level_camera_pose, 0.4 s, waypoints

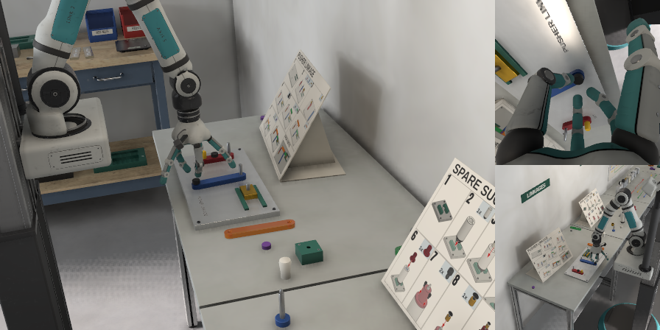R -194 730 1555, 0 100 0, -38 0 92, 30, tips 0 -23 146, 99 -32 139, 15 19 146, -13 19 146, -98 -32 140. Base. Camera 803, -3 42 91, 100 7 0
R452683639500600500462500592030t500500500i500500500m500500500r500500500l500500500 B500500500

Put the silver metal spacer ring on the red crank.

R452681639500600500463500593033t500498500i513496490m501501500r500501500l487496490
